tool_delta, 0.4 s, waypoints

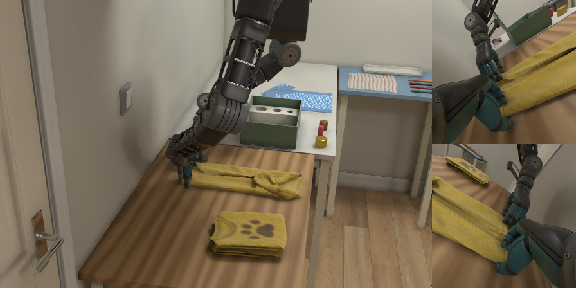R -55 948 1794, -4 100 -9, -40 -10 -91, 34, tips 15 23 124, 21 71 125, 4 71 125, -13 72 122. L -83 948 1649, 1 100 9, -3 9 -100, 34, tips 15 -22 124, 21 -71 125, 4 -71 125, -12 -72 122. Base. Camera 965, 1 44 90, 100 -2 0

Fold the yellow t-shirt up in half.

R500502504500500500466t504537486i499479494m501488496r500494500 L500497503500500500466t503469490i500519496m500510498r500508500
